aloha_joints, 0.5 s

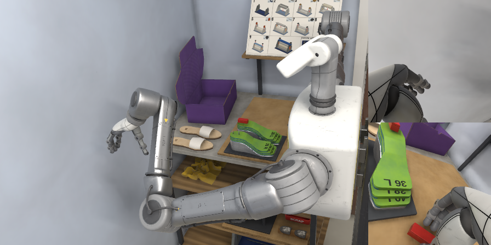R joints -21 111 -68 123 -32 -46 169, 216 -605 38, 0 1 -100, 67 -74 0, 30, tips 15 28 134, 25 74 135, 7 74 135, -11 74 131. L joints 63 18 -33 105 29 -115 57, 673 35 354, 0 0 -100, -100 0 0, 104, tips 9 10 133, 25 -112 135, 6 -113 135, -11 -113 131. Torso joints 789. Base. Camera -33 951 1119, 40 -75 -52, -91 -38 -14
[1.105, 0.319, -0.581, 1.840, 0.505, -2.016, 0.995, 1.00, 0.009, 0.010, 0.133, 0.025, -0.112, 0.135, 0.006, -0.113, 0.135, -0.011, -0.113, 0.131, -0.367, 1.940, -1.185, 2.143, -0.560, -0.806, 2.950, 0.29, 0.015, 0.028, 0.134, 0.025, 0.074, 0.135, 0.007, 0.074, 0.135, -0.011, 0.074, 0.131, 0.789, 0.000, 0.000, 0.000]

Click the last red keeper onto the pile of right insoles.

[1.105, 0.319, -0.581, 1.840, 0.505, -2.016, 0.995, 1.00, 0.009, 0.010, 0.133, 0.025, -0.112, 0.135, 0.006, -0.113, 0.135, -0.011, -0.113, 0.131, -0.364, 1.912, -1.181, 2.134, -0.542, -0.825, 2.916, 0.14, 0.016, 0.034, 0.134, 0.025, 0.066, 0.135, 0.007, 0.064, 0.135, -0.011, 0.066, 0.131, 0.789, 0.000, 0.000, 0.000]
